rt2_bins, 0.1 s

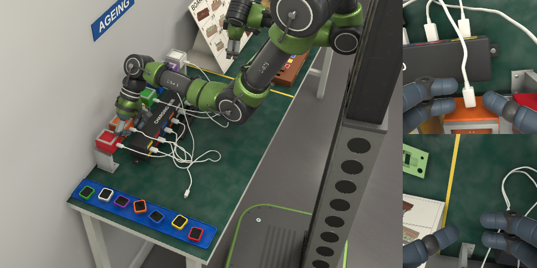R 337 -291 157, 8 2 -100, -15 99 0, 22, tips 0 -20 130, 12 19 131, -12 19 131. L 564 118 102, -1 -7 -100, 37 93 -6, 25, tips 0 21 129, 12 -21 130, -12 -21 131. Base. Camera 35 1174 1292, 19 -67 -72, -96 -27 0

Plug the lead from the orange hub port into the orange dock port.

0 128 128 128 128 128 128 211 128 128 128 128 128 128 128 128 128 128 128 128 128 128 128 195 128 128 128 128 128 128 128 129 128 128 128 128
